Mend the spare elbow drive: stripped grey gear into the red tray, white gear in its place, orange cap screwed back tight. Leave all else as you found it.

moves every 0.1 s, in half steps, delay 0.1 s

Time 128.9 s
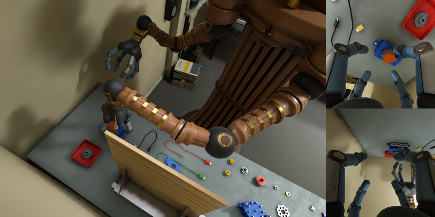C556 R456688434456561434544451425100t500440679i559500679m500560679r441500679e543715534 L463706365491599507434499425097t500559679i557500679m500443679r442500679e561647318

L582474463527500518500m500495500r495500500
L586474462523500514500i502500500
L592472459514502508500
L595470459508502503500e582518440
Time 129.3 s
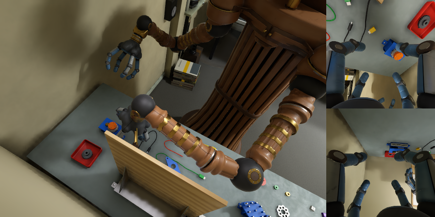C556 R456688434456561435544451425100t500440679i559500679m500560679r441500679e543715534 L483699356477595523434502425110t500565679i565500679m500435679r435500679e587659291

L592470459e573504449
L583474462
L572478467
L556482474
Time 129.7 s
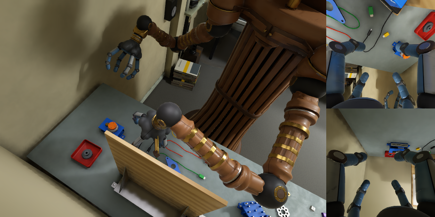C556 R456688434456561435544451425100t500440679i559500679m500560679r441500679e543715534 L500693347476594524434503425110t500565679i565500679m500435679r435500679e603660281

L544486481503500497500
L525492489
L510496496
hold
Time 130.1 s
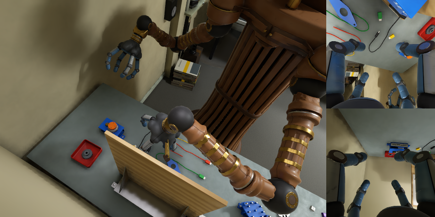C556 R456688434456561435544451425100t500440679i559500679m500560679r441500679e543715534 L506691345477594525434504425110t500565679i565500679m500435679r435500679e608661279

L503500500
hold
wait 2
L504500499
hold
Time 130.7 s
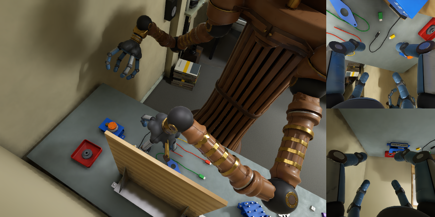C556 R456688434456561435544451425100t500440679i559500679m500560679r441500679e543715534 L506691344477594525434504425110t500565679i565500679m500435679r435500679e607661279

hold
hold
hold
hold
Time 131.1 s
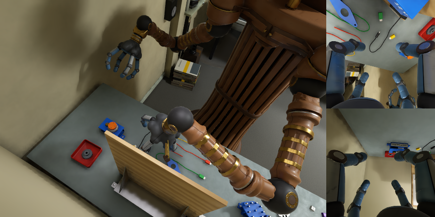C556 R456689434456561435544451425100t500440679i559500679m500560679r441500679e543715534 L506691344478594525434504425110t500565679i565500679m500435679r435500679e608661279

hold
hold
hold
hold
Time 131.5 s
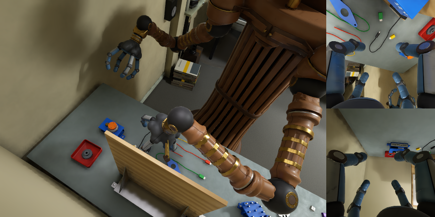C556 R456689434456561435544451425100t500440679i559500679m500560679r441500679e543715534 L506691344478594525434504425110t500565679i565500679m500435679r435500679e608661279

done
